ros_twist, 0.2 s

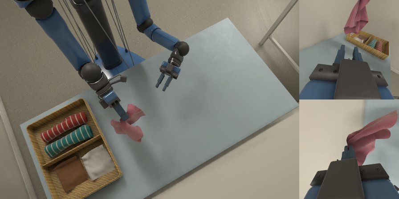R 665 -121 405, 84 13 -53, -52 -8 -85, 2. L 575 104 255, 52 -84 -15, -85 -52 0, 28. Base. Camera 932 -107 1318, -29 12 -95, 49 87 -4

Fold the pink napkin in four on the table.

right_twist: {linear: {x: 0.003, y: 0.008, z: 0.006}, angular: {x: 0.00, y: 0.00, z: 0.46}}
right_gripper: {position: 0.000}
left_twist: {linear: {x: 0.015, y: -0.025, z: 0.021}, angular: {x: -0.09, y: -0.04, z: -0.20}}
left_gripper: {position: 0.028}
cmd_vel: {linear: {x: 0.000, y: 0.000}, angular: {z: 0.00}}
